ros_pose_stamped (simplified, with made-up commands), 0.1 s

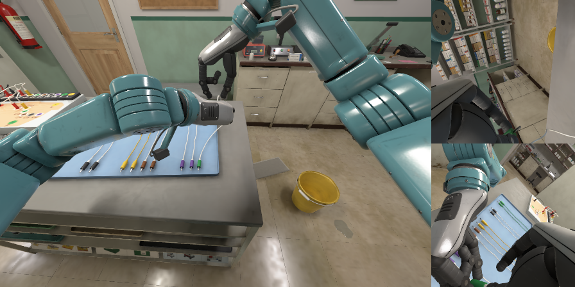R 559 -1 232, 3 0 -100, 0 100 0, 10, tips 15 29 124, 15 65 125, 6 44 74. L 547 -2 177, 86 0 -50, 0 100 0, 1, tips 15 -36 124, 16 -57 125, 7 -45 63. Base. Head 0 43. Camera 202 0 389, 73 0 -68, 0 -100 0
right_pose: {position: {x: 0.5593, y: -0.0014, z: 0.2317}, orientation: {x: 0.001, y: 1.000, z: -0.002, w: 0.017}}
right_gripper: {position: 0.0100}
right_thumb: {thumb_x: 0.0147, thumb_y: 0.0290, thumb_z: 0.1243}
right_index: {index_x: 0.0155, index_y: 0.0646, index_z: 0.1254}
right_middle: {middle_x: 0.0061, middle_y: 0.0435, middle_z: 0.0743}
left_pose: {position: {x: 0.5466, y: -0.0017, z: 0.1766}, orientation: {x: -0.002, y: 0.867, z: -0.002, w: 0.498}}
left_gripper: {position: 0.0006}
left_thumb: {thumb_x: 0.0149, thumb_y: -0.0356, thumb_z: 0.1241}
left_index: {index_x: 0.0162, index_y: -0.0573, index_z: 0.1249}
left_middle: {middle_x: 0.0065, middle_y: -0.0451, middle_z: 0.0626}
base: {forward: 0.0000, left: 0.0000, turn_left: 0.000}
head: {pan: 0.001, tilt: 0.751}

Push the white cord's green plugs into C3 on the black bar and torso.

right_thumb: {thumb_x: 0.0147, thumb_y: 0.0291, thumb_z: 0.1243}
right_index: {index_x: 0.0153, index_y: 0.0644, index_z: 0.1253}
right_middle: {middle_x: 0.0065, middle_y: 0.0437, middle_z: 0.0746}
left_gripper: {position: 0.0004}
left_thumb: {thumb_x: 0.0159, thumb_y: -0.0452, thumb_z: 0.1212}
left_index: {index_x: 0.0176, index_y: -0.0483, index_z: 0.1218}
left_middle: {middle_x: 0.0065, middle_y: -0.0450, middle_z: 0.0625}
base: {forward: 0.0000, left: 0.0001, turn_left: 0.000}
head: {pan: 0.003, tilt: 0.749}
